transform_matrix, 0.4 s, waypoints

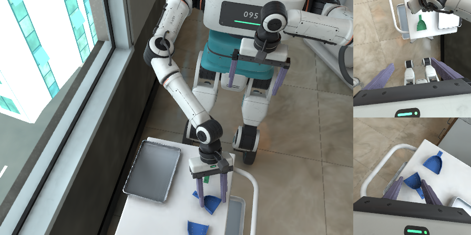R 664 -8 791, 41 20 -89, 44 -90 0, 63. L 370 46 1047, 0 0 -100, 0 -100 0, 128. Camera 1099 -46 1782, -59 -12 -79, -23 97 2
right matrix: 0.802 0.437 0.408 0.664 0.389 -0.899 0.198 -0.008 0.453 0.000 -0.891 0.791; gripper: 0.063
left matrix: 1.000 -0.001 0.000 0.370 -0.001 -1.000 0.000 0.046 0.000 0.000 -1.000 1.047; gripper: 0.128

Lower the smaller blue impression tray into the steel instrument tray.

right matrix: 0.804 0.430 0.412 0.664 0.384 -0.903 0.193 -0.008 0.455 0.003 -0.891 0.804; gripper: 0.060
